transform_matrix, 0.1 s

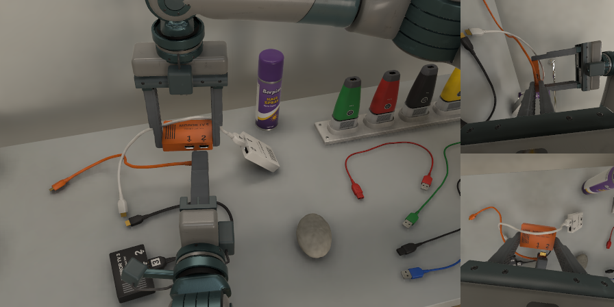R 774 -187 125, 0 0 -100, -83 -55 0, 80. L 727 -153 120, 55 -83 -1, 0 -1 100, 9. Camera 427 256 662, 36 -60 -72, -86 -52 0
right matrix: 0.551 -0.835 0.000 0.774 -0.835 -0.551 0.000 -0.187 0.000 0.000 -1.000 0.125; gripper: 0.080
left matrix: 0.832 0.003 0.554 0.727 0.554 -0.005 -0.832 -0.153 0.001 1.000 -0.006 0.120; gripper: 0.009

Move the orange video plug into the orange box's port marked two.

right gripper: 0.070
left matrix: 0.832 0.000 0.555 0.727 0.555 0.001 -0.832 -0.162 0.000 1.000 0.001 0.121; gripper: 0.000
